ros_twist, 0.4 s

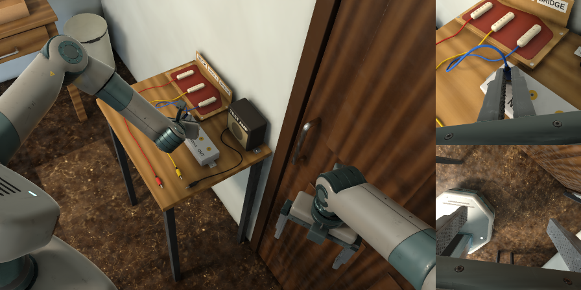R 440 -359 273, 0 0 -100, 0 -100 0, 128. L 759 164 57, 74 27 -62, 34 -94 0, 10. Base. Camera 25 -323 1135, 52 26 -81, 49 -87 4

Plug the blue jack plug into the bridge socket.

right_twist: {linear: {x: 0.000, y: 0.000, z: 0.000}, angular: {x: 0.00, y: 0.00, z: 0.00}}
right_gripper: {position: 0.128}
left_twist: {linear: {x: -0.001, y: 0.000, z: 0.002}, angular: {x: 0.00, y: 0.00, z: 0.00}}
left_gripper: {position: 0.020}
cmd_vel: {linear: {x: 0.000, y: 0.000}, angular: {z: 0.000}}
